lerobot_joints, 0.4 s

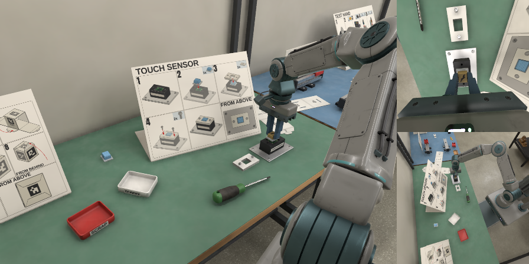R joints 88 51 48 90 -42 59 -105, 360 -482 68, 0 0 -100, 97 -24 0, 21. Torso joints 459. Base. Camera 29 373 636, 50 -67 -54, -79 -61 2
{"j1.pos": 88.5, "j2.pos": 51.0, "j3.pos": 47.8, "j4.pos": 89.6, "j5.pos": -42.0, "j6.pos": 58.8, "j7.pos": -104.9, "grip.pos": 19, "t1.pos": 459.1, "forward.pos": 0.0, "left.pos": 0.0, "turn_left.pos": 0.0}

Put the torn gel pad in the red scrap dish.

{"j1.pos": 84.7, "j2.pos": 44.3, "j3.pos": 48.9, "j4.pos": 101.3, "j5.pos": -40.4, "j6.pos": 53.7, "j7.pos": -89.6, "grip.pos": 14, "t1.pos": 459.4, "forward.pos": 0.0, "left.pos": -0.1, "turn_left.pos": 0.0}
